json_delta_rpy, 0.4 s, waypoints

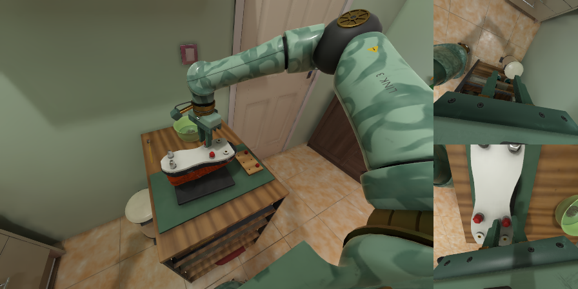R 517 -172 214, 1 1 -100, 96 28 1, 26. L 475 414 262, 13 5 -99, 97 18 14, 34. Base. Head -26 43. Camera 150 -36 554, 66 -33 -68, -44 -90 0

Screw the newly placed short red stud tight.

{"right": {"position": {"x": 0.9, "y": -1.1, "z": -2.2}, "rotation": {"roll": -0.3, "pitch": 0.2, "yaw": 37.8}}, "left": {"position": {"x": 0.7, "y": -0.3, "z": -0.3}}, "base": {"forward": 0.1, "left": -0.1, "turn_left": 0.0}}
